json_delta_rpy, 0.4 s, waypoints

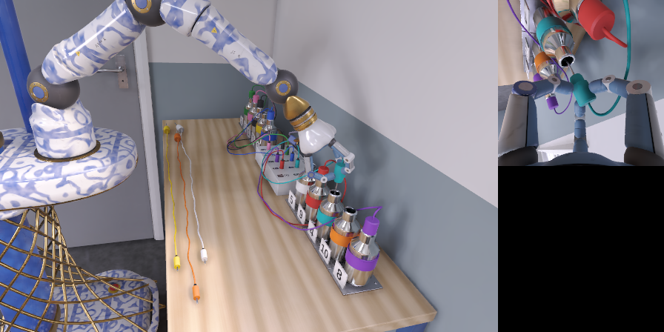R 720 -294 200, 58 -30 -76, 78 -5 62, 26, tips 0 -21 132, 20 10 132, -18 9 131. Base. Camera 319 -874 559, 25 85 -47, 97 -25 6

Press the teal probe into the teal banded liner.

{"arm": {"position": {"x": -0.6, "y": 0.8, "z": -23.7}, "grip": 0.07, "thumb": {"thumb_x": 0.0, "thumb_y": 5.3, "thumb_z": -3.6}, "index": {"index_x": -11.4, "index_y": -4.9, "index_z": -6.2}, "middle": {"middle_x": 9.6, "middle_y": -3.1, "middle_z": -4.7}}, "base": {"forward": 0.0, "left": 0.1, "turn_left": 0.0}}
